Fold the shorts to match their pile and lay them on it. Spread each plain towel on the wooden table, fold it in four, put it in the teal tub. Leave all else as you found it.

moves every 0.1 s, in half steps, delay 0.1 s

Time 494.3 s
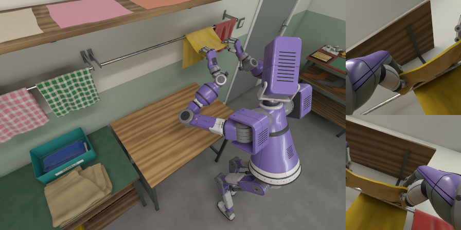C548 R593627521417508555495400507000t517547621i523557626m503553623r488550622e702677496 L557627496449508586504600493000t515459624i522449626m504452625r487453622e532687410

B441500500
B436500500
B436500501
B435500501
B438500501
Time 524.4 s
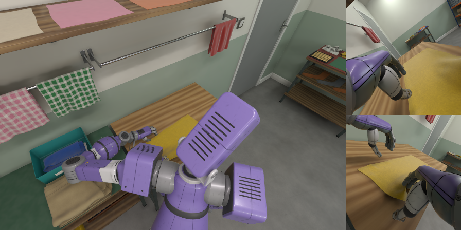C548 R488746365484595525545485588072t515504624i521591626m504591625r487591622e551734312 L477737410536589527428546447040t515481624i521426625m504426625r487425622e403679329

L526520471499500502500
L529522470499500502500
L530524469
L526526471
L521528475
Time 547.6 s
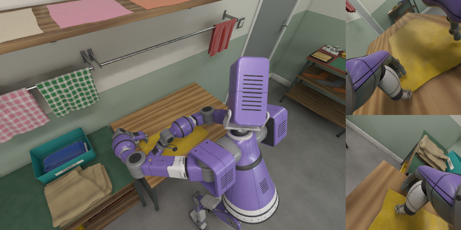C548 R484753372503600502420503440042t515519624i521575625m504576625r487576622e564694424 L458753407506600504420507440042t515482624i521425625m504425625r487425622e470680336

R500516500 L500514500
L500506500
hold
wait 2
R500502500
R500504500 L500504500
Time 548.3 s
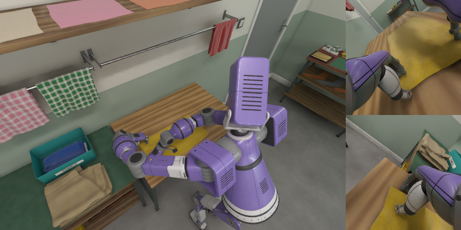C548 R484755372502600502420503440042t515518624i521575625m504576625r487576622e565696423 L458755407506600504420507440042t515482624i521425625m504425625r487425622e470682337

R500506500 L500506500
R500508500 L500508500
R500508500 L500508500
Ri500499500r500499500 Lr500501500
R502508501t500503500r500495500 L502508501t500496500i500503500m500501500r500504500
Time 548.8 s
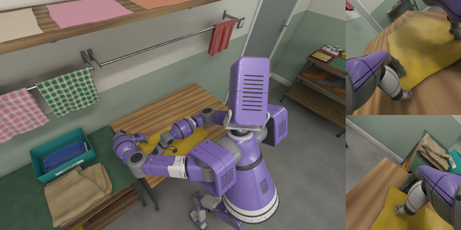C548 R484756372502600502420503440042t515518624i521575625m504576625r487576622e565697423 L457756407505600504420507440042t515482624i521425625m504425625r487425622e471683337

R503508502501500498500t501513498i500494499m500497499r500494500 Lt501485498i499508499m500504499r500505500
R504508505t502523495i500488498m500494499 L503506502501502498500t502472493i499515497m500508498
R504508505501500498500t504533489i500480495m500490497r500497500 L505506503502502497500t503462487i499521494m500512497r500504500
R504506505t504531487i499480494m500489497r500497500 L503504502502500497500t503473489i500518495m500511498r500505500
R502504504501500498500t502517493i499487496m500491498r500495500 L502502501t501491497i500509497r500507500
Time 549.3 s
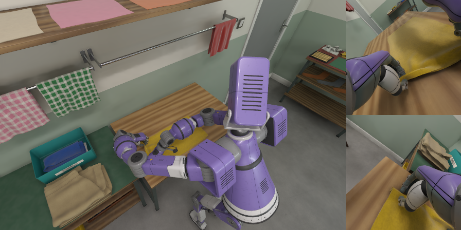C548 R484757373503600503420504440007t517543618i521562623m504567623r488569622e565697423 L458757408507600505420508440004t517455618i520439623m504435623r487431622e471683338

R502504504502500497500t501509497i499489497m500495500r500495500 L502504501501500498500t500498500i500507499m500503500r500506500
R504504505t501504500i500492499m500498501r500495500 L502506501501500498500t499502502i500505500m500501501r500506500
R503506506t501501501i500493499r500495500 L503506502501500498500t499503502i500504500r500503500
R503508506t500497502i500494499m500499501r500496500 L503506502501500498500t498507503i500501500m500499501r500499500
Rt500496503i500495500r500496500 L503506502501500498500t498511504i500497501m500497502r500496500
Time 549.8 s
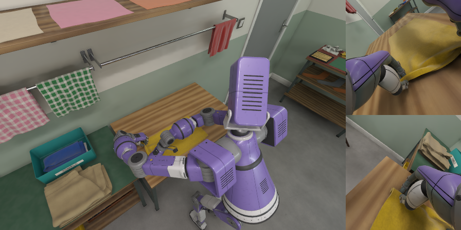C548 R485756373504600503420505440003t516544619i521562624m504563623r488562622e565696424 L459757408508599507420511440005t517459621i521440624m504439623r487440622e471684338

R506508506504502498500t500494503i500497500 L503506502501500498500i500496501r500498500
R507508508t500500501i500494499m500497500r500498500 L503508502501500498500i500497501m500499501
R505508507502500497500r500498500 Lt498506502i500498501m500499501r500501500
R505508507t501508497i500490497m500496499 L502508501501500498500t499503501r500504500
Rt501509497i500489497m500496499r500498500 L503508502t500491497i500506498m500503499r500504500
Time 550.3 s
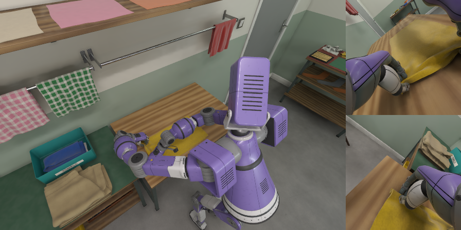C548 R486756373505600504420506440003t516543621i521561625m504560624r487558622e565696424 L460756409510599508421513440013t516465623i521437625m504437625r487437622e471684338

R505508507502500497500t503518492i499483494m500493498 L503508502501500498500t501478491i500514495m500507497r500504500
R505508507t503519491 L502506504502500497500t503467484i499520492m501510496
R505506507t504524487i499480491m500492496r500498500 L501502503
R505506507i499479491 L503506502501500498500t503474486m501507497
Rt504525486i499478490m501491496r500498500 Lt503474486i500518493m500508497r500501500
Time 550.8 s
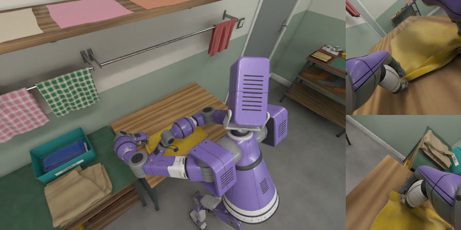C548 R487756374506600505420508440000t515545621i521559625m504557624r487556622e565696425 L461756409512599509421515441000t516456621i520440624m504442623r487442622e472685338

R502508504t505525486 Li500519492r500502500
Ri502477491 Lt503473485i500520492m500508497
R500506504501500498500t506526486r500499500 L499506502m501508497r500502500
Ri499477490m500491496 Lt504473485
R501506503i495489495m500489496r500497500 Li500521492m501509497
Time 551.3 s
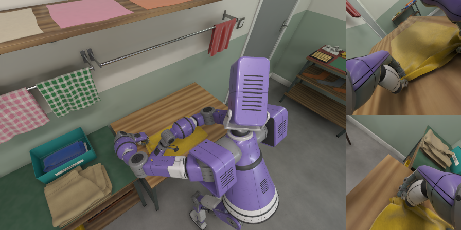C548 R487756375507600505421509440000t516557616i524546621m504555623r487554622e566696425 L461756409513599510421516441000t516456621i520440624m504443624r487444622e472685338

Rt503512493 Lr500501500
R500500500t501482509i500508504m500502502r500497500 L500500500500500500500t504472484m500509496
Rt503485510i502506505m502498502r500495500 Lt505471484i502521491m500509496r500501500
Rt503485509m502497502 L499504502r500501500
Rt502488507i500500502m501496501
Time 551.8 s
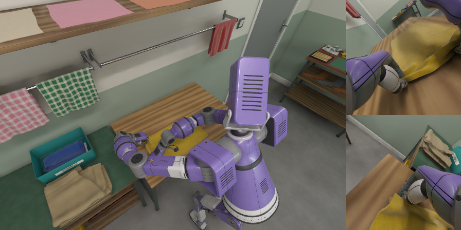C548 R487756375507600505420508440000t513557618i521550625m503554625r487549622e566696425 L461756409513599510421516441000t514456621i516441624m504443624r487446622e471685338

Rt501490505i499496499m501494499
Rm501494499
Rm501494499
Rt502494503m501496498
R498504499t502492503i499497499m501498498r500502500
R493500496497500501500t502489503i499499499m501499498r500504500
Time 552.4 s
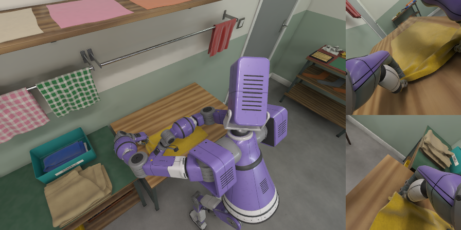C548 R487756374506600505421508440000t514556620i522551626m503552627r487547622e565696425 L461756409513599510421516441000t514456622i516441625m504443624r487446622e472685338

R490494494t501482504i499507500m501505499r500511501
R490490494499500502500t501485505i499502500m501500499r500505500
R491490495498500503500t501480506i500507501m500504500r500506499
R495490497t501482506i500506501m501502500r500502499 Li503522491
R497488498t501479506i500509501m500505500r500505500
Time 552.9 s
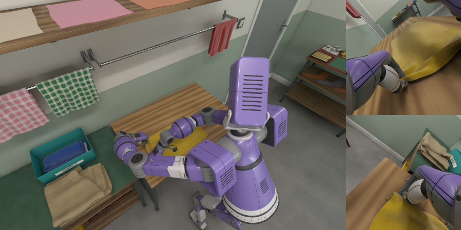C548 R485754373505600503420506440000t514555618i522550624m503554625r487556621e564695424 L461756409513599510421516441000t515456622i517441625m504443624r487446622e472685338

R498486499499500502500t501481507i500507502m500503500r500501500 Lm501510496r500501500
R498486499t501477507i501511502m500507500r500504500 Lt501471483
R500486500499500502500t501479508i500508503m500504501r500501500 Lt500470483i492520491r500501500
R498484499497500501500t502476507i501513502m501507501r500504500 Lr500501500
R500484500497500501500t502478508i500510503m501504502r500501500 Li493521491m500507496
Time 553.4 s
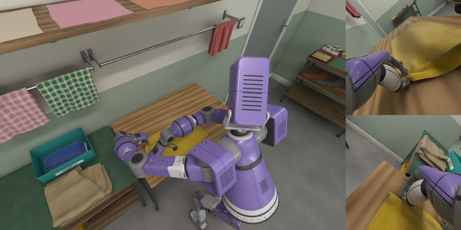C548 R484750373503600502420504440000t513555617i522550623m503556624r487560622e564694425 L461756409513599510421516441000t520455622i525441625m504447624r487447622e472685338

R500486500499500502500t502474507i501514503m501508501r500504500 Lt501470483i495523490
R500486500t501478508i501510504m500505502r501500500 Lm501507497r500501500
R500486500499500502500t501471507i500516504m500510502r500505500
R501486503498500503500t501478506i501511503m501503501r500499500
R502486504t500489501i499508501m501505500r500505500 Lm501508496
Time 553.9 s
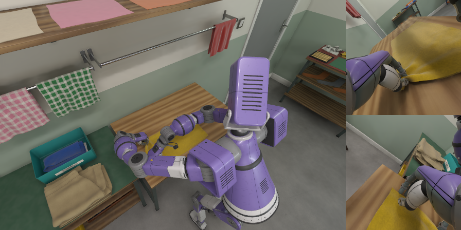C548 R484746372502600501420502440017t514532623i522563626m504564625r488565622e565693426 L461756409513599510421516441000t518455622i522441626m504447623r487448622e472685338

R503486502497500501500t500489500i499510500m500509500r500509500
Rt500489500i499511500m500511500r500511500
Rt501493501i499507499
R500500500
hold
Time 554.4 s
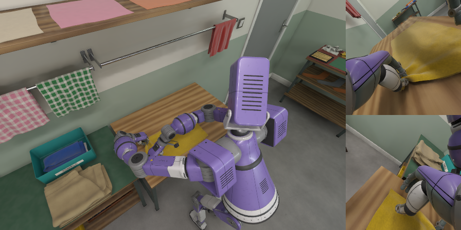C548 R485744373501600500420500440041t515518624i521575626m504575625r488575622e566693428 L461756409513599510421516441000t518455622i522441626m505447623r487449622e472685338

R499502502
R492510498
R483518493502500501500
R478524490
R481524489
R488526493
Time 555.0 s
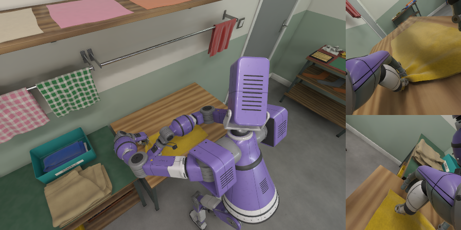C548 R482747372500600500420501440042t515518625i521576625m504575625r488576622e564694424 L461756409513599510421516441000t518455622i522441626m505447623r487449622e472685338

R494526499
R497528501
R498530499
R498520499
R500508500
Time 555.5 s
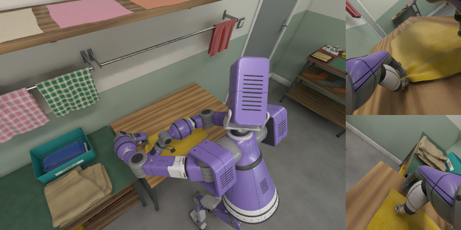C548 R480754371500600500420501440042t515518625i521576625m504575625r488576622e563697420 L461756409513599510421516441000t518455622i522441626m505447623r487449622e472685338

hold
hold
hold
R500504500
R500506500
R500508500t500500499
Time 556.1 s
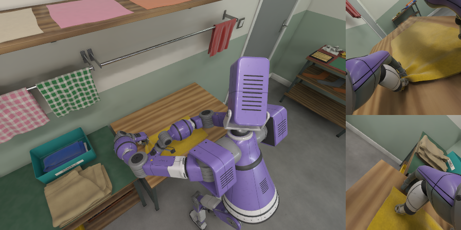C548 R480756371500600501420500440042t515518625i521576625m504575625r488576622e563698420 L461756409513599510421516441000t518454622i522441626m505447624r487449622e472685338

Lm500508496
R500508500
Rt500502500i500498500m500498500r500498500
R501506503t501506500i500497500r500494500 Li498524489
R502508504t501501501i500499500r500499500
R502508504500500500500t501503500i500499500r500497500 Lt503470482
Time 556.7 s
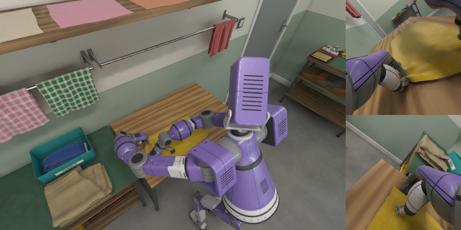C548 R480756371501600501420501440040t515518624i521574625m504574625r488573622e563698420 L461756409513599510421516441000t517454622i521441626m504447624r487449622e472685338

R503508502t501514498i500492499m500496499r500496500
R503508502t500503500i500496500m500497500r500498500
R502506504t501507499i500496499r500497500
R502506504t502520495i500489498m500493499r500496500
R504508505t504533487i500481494m500489496
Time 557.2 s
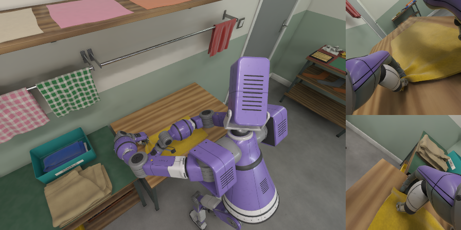C548 R481756371501600501420501440029t515525623i521568625m504571625r488569622e564698420 L461756409513599510421516441000t517454622i519440626m504447623r487449622e472685338

R503506502500500500500t504532487i499482494m500489496r500496500
R503504502i499486495m500491498r500495500
R502504504t503518492i499487495
R502506504t503516493i500486495r500496500
R504508505501502498500t502514494i500486496m500495499r500496500
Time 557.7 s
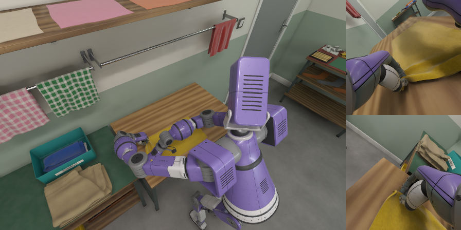C548 R482757372500600501420501440001t515544619i520560623m504559623r488562622e564698421 L461756409513599510421516441000t517454622i519440626m504447624r487449622e472685338

R504508505
R504508505t502514495m500494499r500497500
R506510506t503517493i500484495m500494498r500497500
R505510507t503519491i499482494m501493498
R506510506t503522489i499480493m501491497r500498500
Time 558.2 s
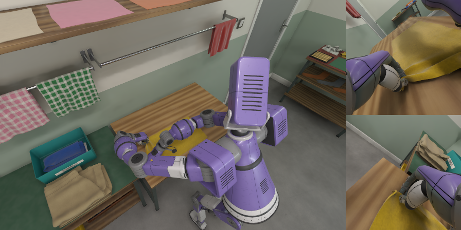C548 R482756372500600501420501440001t516544620i521560625m504558624r488557622e565698422 L461756409513599510421516441000t517454622i519440626m504447624r487449622e472685338

R508510507t503524487i499479491m501491496r500498500
R507510508502500497500t504526487i499478491m500490496r500498500
Rt503527486r500498500
R502508504
Rt502528484i495478490m500489495r500498500
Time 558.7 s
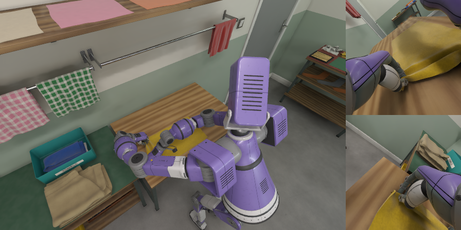C548 R483756373501600501420501440000t517544621i524559625m504557624r488554622e565698423 L461756409513599510421516441000t517454622i519440626m504447624r487449622e472685338

Ri495477490
hold
Rt503528484m501489495r500499500
Rr500499500
Rt503529484i496477489
Rm501489495r500499499
hold
Ri497476489
hold
R501508505
R504504505r500499500 L501498503
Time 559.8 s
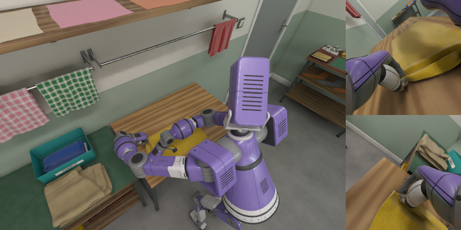C548 R483756373501600501420502440000t516544621i523558626m503556624r488551621e565698423 L461756409513599510421516441000t517454622i519440626m504447624r487449622e472685338

R508498507 L502492504
R510490510 L506484506499500502500
R510480510m502489495 L508478507
R513474510 L509474508497500501500
R515472511 L511472509
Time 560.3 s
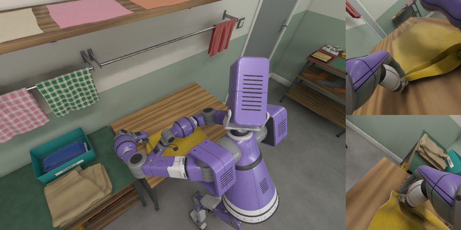C548 R485754375502600502420502440000t516544622i523558626m503554624r488550621e567697425 L462753410512599509421515441000t517454622i518440626m504447624r487449622e471683337

R515472511500498500500 L511472509499500502500
R516474512 L511474509499498502500
R518476513499500502500 L513476510499498502500
R519476515498500503500 L515478511498500503500
R519478515 L515480511
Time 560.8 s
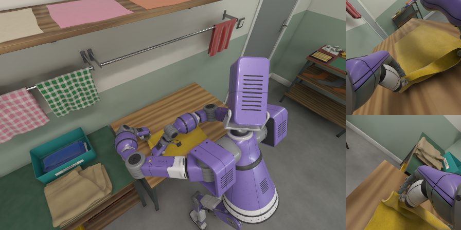C548 R489746378501600502420502440000t516544622i523557626m504554624r488550621e570695432 L465745413510599508421513440000t517454622i518440626m504447624r487449622e469680335

R516482512497500501500 L513482510497500501500
R511488509 L508486507
R508492507 L507492504
R505496503 L503496502500500500500
R502498501
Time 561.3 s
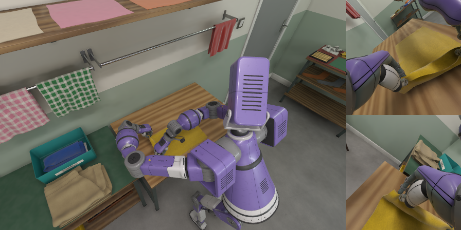C548 R493742381499600500420499440000t516544622i523557626m504554624r488550621e574694436 L468741415509599506421511440000t517454622i518440626m504447624r487449622e469678335

hold
hold
hold
R505496503499500502500 L507494504499500502500
R512488507 L512488507e497486501
R518482513499500502500 L518482513499500502500
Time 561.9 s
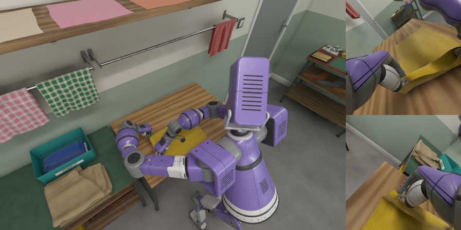C548 R494741381499600500420499440000t516544622i523557626m504554624r488550621e575694437 L469740415508599506421510440000t517454622i518440626m504447624r487449622e469677335

R522476517499500502500 L523476516498500503500
R528470519496500502500 L527470521498500503500
R530466520e530484531 L529466522498500503500
R531466523497500501500e530480531 L531464523498500503500
R531466523498500503500 L532466521496500502500
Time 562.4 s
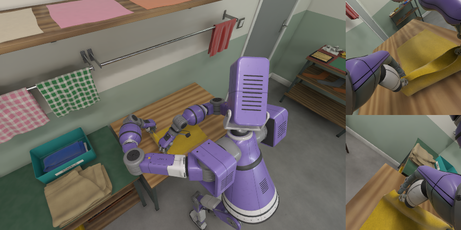C548 R500734385497600498420496440000t516544621i523557626m504554624r488550621e582691443 L475733420505600504420507440000t517454622i518440626m504447624r487449622e468673337

R530466520498500503500 L532466521496500502500
R532464521 L531466523497500505500
R529466522497500501500 L531468523498500503500
R529468522496500502500 L532468521498500503500e501476522
R533470524496500502500 L534468522498500503500
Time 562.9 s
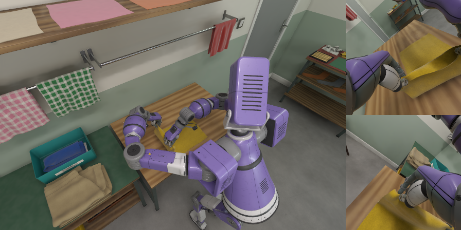C548 R509724391494600496420493440000t516544621i523557626m504554624r488550621e591687450 L484724426502600501420502440000t517454622i518440626m504447624r487449622e468668341

R533472524i496476489 L533470524498500503500
R534474522499500502500 L533474524496500502500
R534476522498500503500t504529483 L533476524495500504500
R534480525496498502500 L534480525497500505500
R536482526496498502500 L536482526498500503500
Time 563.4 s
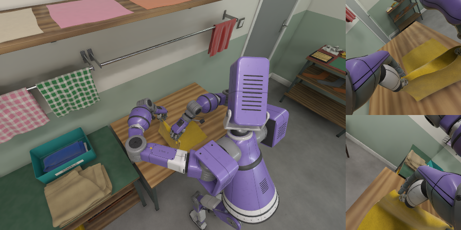C548 R518717397491599494420489441000t516544621i522558626m504554624r488550621e602684455 L492716432498600498420498440000t517454622i518440626m504447624r487449622e470663348

R536486526496500502500 L540484528498500503500
R540488528498500503500m501490495 L541486529497500505500e514478540
R541490529498500503500 L541490529496500507500
R541492529496500502500e560490507 L541492529496500507500
R538496527496500502500 L538496527497500505500
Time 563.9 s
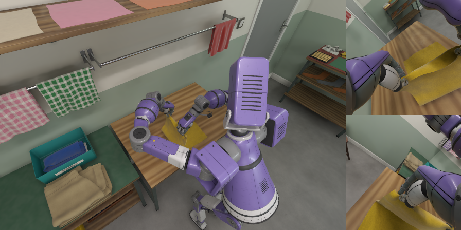C548 R528713405488599491421485440000t516545621i522558626m505554624r488550621e616683458 L503712439493600495420492440000t517454622i518440626m504447624r487449622e473659357

R534504525498500503500 L534504525495500504500
R531512523496500502500 L533512524495500504500
R531518523496500502500 L533516524497500505500
R532524521497500505500 L533524524496500507500
R532530521 L531530523496500507500
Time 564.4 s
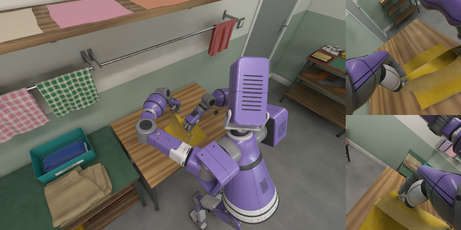C548 R537714411485598488422481441000t516545621i522558626m505554624r488550621e631683458 L512714446489599491421486441000t517454622i518440626m504447624r487449622e478658367

R529536522496500502500 L529536522497500505500
R527540521496500502500 L527540521497500505500
R527542521498500503500 L528542519497500505500e527508534
R528544519497500505500 L528544519497500505500
R528546519 L528544519496500507500
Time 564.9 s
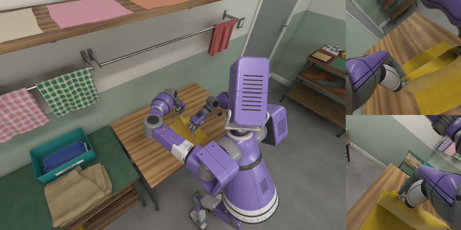C548 R545724417481597486422476442000t516545621i522558626m505554624r488550621e644686454 L520724452483598487422479441000t517454622i518440626m504447624r487449622e485661377

R528546519498500503500 L528546519496500507500
R526544520497500505500 L527542521497500505500
R526542520 L526542520497500505500
R527540518496500502500 L526540520497500505500
R527538518 L527540518498500503500
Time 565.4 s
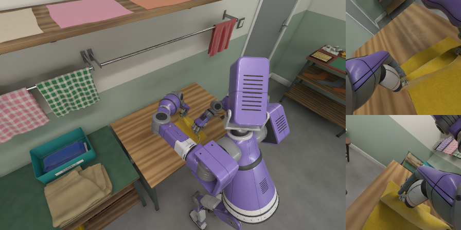C548 R553736422477596483423472442000t516545621i522558626m505554624r488550621e653688449 L528736457478596484423473442000t517455622i518440626m504447624r487449622e494666385

R526538520499500502500 L527538518498500503500
R525536517e516498493 L525536517
R523534516e513498494 L523534516
R521532515500500500500e511502493 L521532515
R515524511499500502500 L516522512501500503500
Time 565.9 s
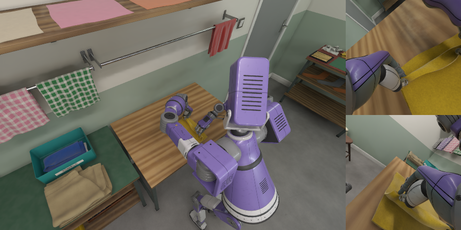C548 R560747427476595482424470443000t516545621i522558626m505554624r488550621e659688447 L535747461476595482424470443000t517455622i518440626m504447624r487449622e504673392

R509518508 L512518507
R505508503 L504508505e511514504
R502502501
hold
hold
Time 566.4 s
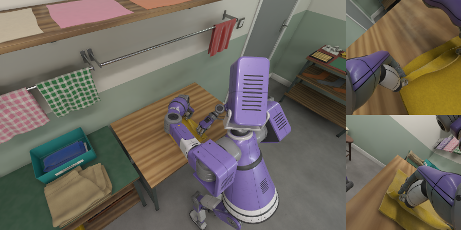C548 R562750428475595482424469443000t516545621i522558626m505554624r488550621e660689445 L537750463475595482424469443000t517455622i518440626m504447624r487449622e509676393

L500500500
Rt504529484
R502498501502500497500t503521490i498482492m500493497r500502501 L502498501499500497500t502479489i502519493m501505498r500498500
R505496503503500495500t500504499i499492497m499500500r500506501 L504496505501498494500t500496498i502509497m500499500r500495500
R506496506504500493500t499488502i499504499m499508500r500508500 L506496506504498493500t498513502i501498499m500491501r501492499e493514492
R504496505504500493500t499491502i499500499m500504500 L505496503506500494500t496510502i500502499m500495501r500495500e491518492
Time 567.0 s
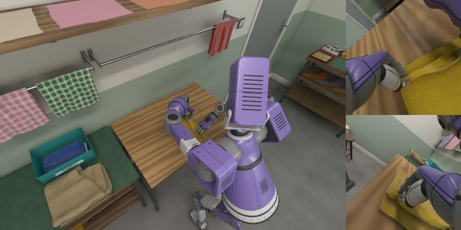C548 R563750429478596483423472442000t516544622i522559626m504556625r488554622e660688446 L538750464478596483424472442000t518456622i521440626m504445624r487445622e509677393

R503496502504500493500t500485502i499506499m500508500r500509500 L503498502504500493500t496515502i500496500m500491501r500492500
R503496502504500493500t500493501i499503500m500503500r500505500 L502496504504500493500t499507501i500497501m500497501r500495500
R503496502506500494500t500492500i500508500m500507500r500509500 L503496502506500494500t500508500i500492500m500493500r500491500
R503496502506500494500t500498500i500503500m500503500r500503500 L504496500506500494500t500501500i500498500m500499500r500498500
R502494501504500493500t500494500i500507500m500507500r500507500 L502496501504500493500t500505500i500494500m500494500r500494500
